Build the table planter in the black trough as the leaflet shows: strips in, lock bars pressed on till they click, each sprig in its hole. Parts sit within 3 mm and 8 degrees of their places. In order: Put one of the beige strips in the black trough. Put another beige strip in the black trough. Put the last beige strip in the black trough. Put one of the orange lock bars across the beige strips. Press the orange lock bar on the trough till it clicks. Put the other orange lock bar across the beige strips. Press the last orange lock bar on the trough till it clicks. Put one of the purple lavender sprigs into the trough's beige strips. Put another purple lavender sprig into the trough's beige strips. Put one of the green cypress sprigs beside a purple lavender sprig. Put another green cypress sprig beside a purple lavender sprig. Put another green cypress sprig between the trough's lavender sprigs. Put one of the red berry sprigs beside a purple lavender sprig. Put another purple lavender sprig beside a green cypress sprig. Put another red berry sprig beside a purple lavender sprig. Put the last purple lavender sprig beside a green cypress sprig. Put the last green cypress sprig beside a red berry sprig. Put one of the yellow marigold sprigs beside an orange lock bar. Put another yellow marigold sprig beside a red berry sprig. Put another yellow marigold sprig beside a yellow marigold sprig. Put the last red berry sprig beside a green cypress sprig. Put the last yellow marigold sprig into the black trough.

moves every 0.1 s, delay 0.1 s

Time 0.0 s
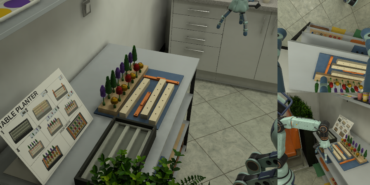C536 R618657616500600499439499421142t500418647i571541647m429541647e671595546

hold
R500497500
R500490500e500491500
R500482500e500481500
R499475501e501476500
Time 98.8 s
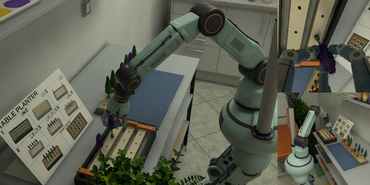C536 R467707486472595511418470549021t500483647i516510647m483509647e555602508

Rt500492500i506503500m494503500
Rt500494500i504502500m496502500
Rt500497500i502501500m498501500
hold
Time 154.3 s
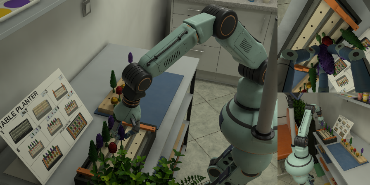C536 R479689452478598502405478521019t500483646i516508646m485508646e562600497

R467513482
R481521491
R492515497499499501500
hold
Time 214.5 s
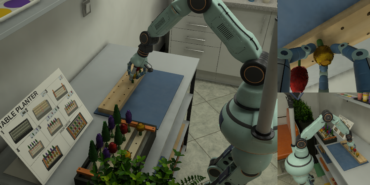C536 R487723601466594506407468482032t500475646i520512646m479512646e561602564

R501474498
R504468487
R508470474500501500500
R510473462
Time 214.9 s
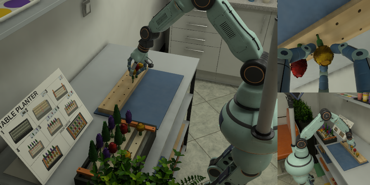C536 R488714599466594506407467483031t500475646i519512646m479512646e565597561

R511476455500502500500
R512477453
R513477453500502499500
R512478453499502499500
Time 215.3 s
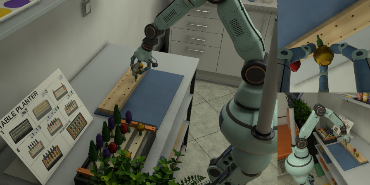C536 R492702581465594508407467485031t500475646i519511646m479512646e575586549

R511478452499502499500
R510481451
R509485450499502500500
R507490448499502500500
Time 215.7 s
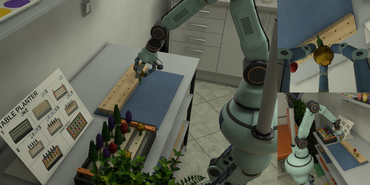C536 R497694562466594508406468487031t500475646i519512646m479512646e585579539

R505494448500502500500i490493495m510495496
R503497447
R502499446499502500500
R503500446
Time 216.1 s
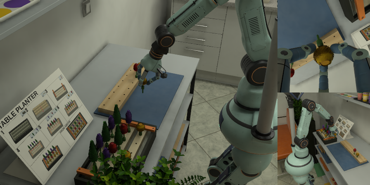C536 R500690537466594510406467490031t500475646i520511646m479512646e590577532

R503500446499502499500
R502500446499502500500
R501501446499502500500
R502501446
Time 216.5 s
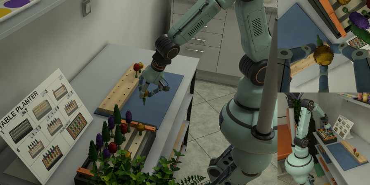C536 R501690513467594511406468493031t500475646i520511646m479512646e588577525

R502500446499502500500
R500502447499502500500
R496507450499502500500
R484518461
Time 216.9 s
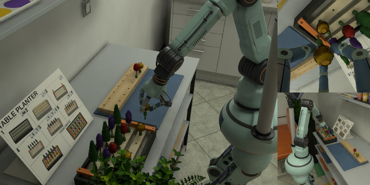C536 R502690489467594512405468496031t500475646i520511646m479512646e584580517

R475530474499501500500
R479535487499501500500
R488532495
R496518499
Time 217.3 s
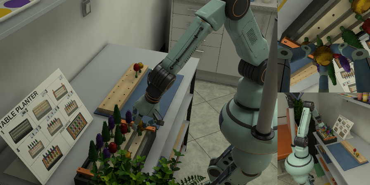C536 R494701477468594512405468498031t500475646i520511646m479512646e572588507

R500506501
hold
hold
R500502498498500501500
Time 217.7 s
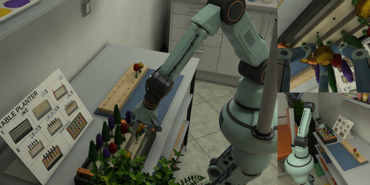C536 R493706477468594512405468498031t500475646i520511646m479512646e569590506

R501504497
R501505500498500501500
R499506502
R497506503
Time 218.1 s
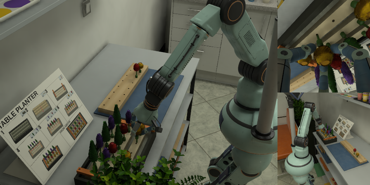C536 R493707476467594510406467499031t500475646i520511646m479512646e569590506

R497505503
R498504502
R500504501
R500503500
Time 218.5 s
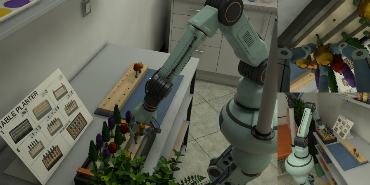C536 R492710477467594509406466499031t500475646i520511646m479512646e568591506

hold
hold
hold
R500505500
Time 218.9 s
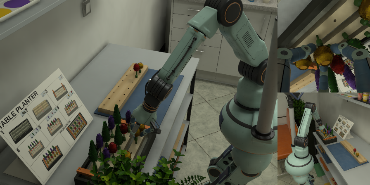C536 R492711477466594509406466499031t500475646i520511646m479512646e567592505

R501511499
R501513499
R500512499t500506498i493495497m507496498
R500507500t500502499i497498499m503499499
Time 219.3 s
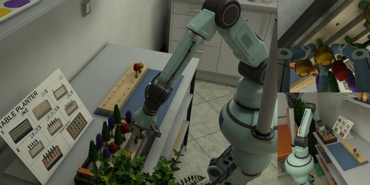C536 R492715477466594509406466499031t500475646i520511646m479512646e566593504

Rt500499500i501501500m499501500
Rt500496500i503502500m497502500
Rt500496500i504502500m496502500
hold
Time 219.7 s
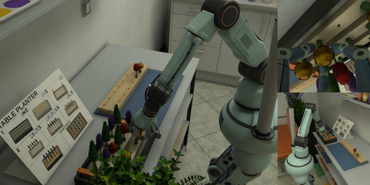C536 R492716477466594509406466499036t500473646i521513646m478513646e565594504

Rt500499500i504502500
hold
Rm499501500
hold
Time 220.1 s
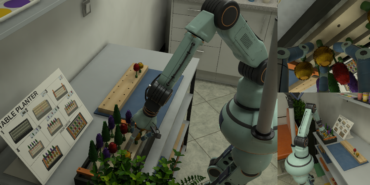C536 R492716477466594509406466499042t500471646i525514646m475514646e565594504

Rt500499500
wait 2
R503482500
R507465502
R514465517500501500500
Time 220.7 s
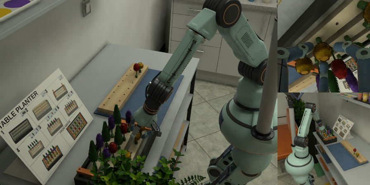C536 R493713477466594509406466499044t500470646i526515646m474515646e567593505

R519475534499502501500
R519483545
R518489550499501501500
R514494553499502501500
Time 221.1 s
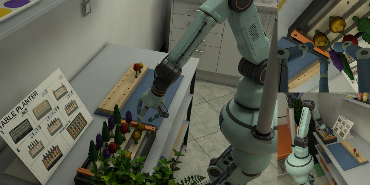C536 R501701492465593508406465501044t500470646i526515646m474515646e578583515

R510496553499502500500
R505498554499502499500
R501499555499502499500
R500500555499502498500
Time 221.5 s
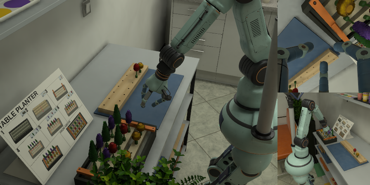C536 R504699516465593506407464505044t500470646i526515646m474515646e586578525

R500500555499501498500
R500499555499501499500
R500499555498502500500
R500500555498502501500
